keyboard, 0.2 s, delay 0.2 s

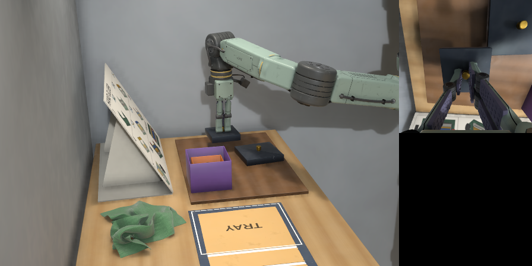R 48 537 1538, 0 100 0, 22 0 -98, 12. Base. Camera 620, -1 34 94, 100 4 0

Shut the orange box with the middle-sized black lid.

> a10 r18 s44 e1 x5
